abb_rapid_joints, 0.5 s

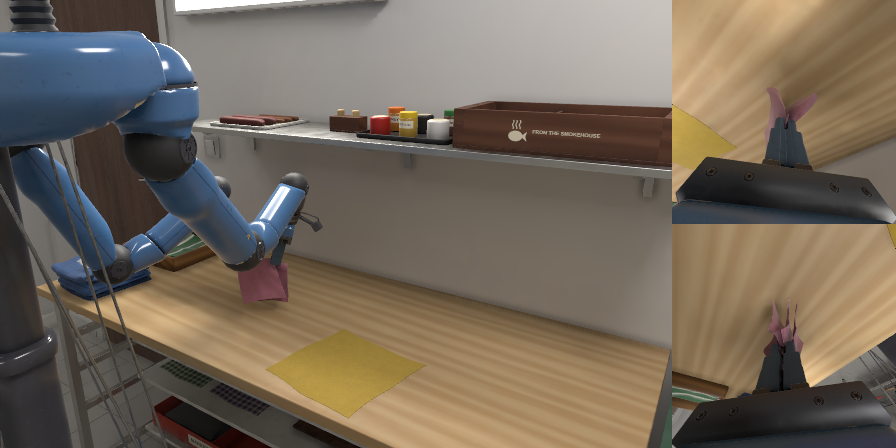R joints -14 37 72 17 -109 -107, 604 -18 167, -9 27 -96, -80 -59 -10, 8. L joints -17 18 103 4 -107 -37, 549 58 162, 21 -14 -97, 81 58 10, 3. Torso joints 736. Base. Camera -516 -936 724, 80 51 -30, 53 -85 -2
T_ROB_R: MoveAbsJ [-14.3,37.0,72.1,17.4,-109.2,-107.4], vmax, fine, tool0;
T_ROB_R: g_MoveTo 7.9;
T_ROB_L: MoveAbsJ [-16.8,18.2,102.7,4.1,-106.6,-36.6], vmax, fine, tool0;
T_ROB_L: g_MoveTo 3.2;
Set_torso [736.1];
Set_base [0.0,0.0,0.0];

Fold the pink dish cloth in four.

T_ROB_R: MoveAbsJ [-13.2,35.1,76.3,19.0,-101.1,-96.3], vmax, fine, tool0;
T_ROB_R: g_MoveTo 3.8;
T_ROB_L: MoveAbsJ [-14.4,22.7,97.3,2.0,-102.3,-54.0], vmax, fine, tool0;
T_ROB_L: g_MoveTo 0.0;
Set_base [0.0,0.2,0.0];
